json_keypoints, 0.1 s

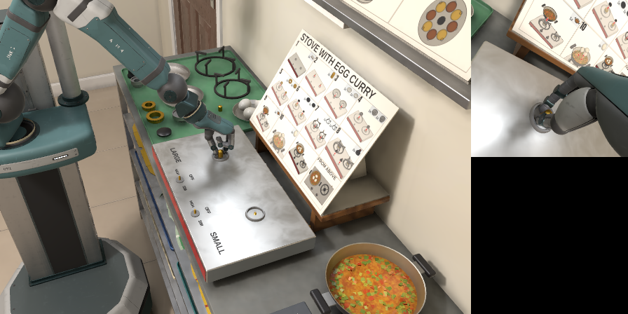R 265 518 81, 0 1 -100, 40 92 1, 0, tips 16 36 125, 21 54 126, 6 45 70. Base. Camera 1222 179 887, -72 29 -63, 37 93 0
{"arm": {"points": [264.7, 516.9, 200.7, 261.0, 508.5, 80.6, 268.9, 526.8, 80.7], "thumb": [16.5, 36.4, 124.5], "index": [20.6, 54.4, 125.7], "middle": [6.4, 45.1, 70.0]}, "base": [0.0, 0.0, 0.000]}

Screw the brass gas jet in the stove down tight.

{"arm": {"points": [265.3, 517.0, 200.3, 261.6, 508.6, 80.2, 269.5, 527.0, 80.4], "thumb": [18.4, 50.0, 119.6], "index": [20.2, 42.5, 120.9], "middle": [6.4, 45.0, 69.1]}}
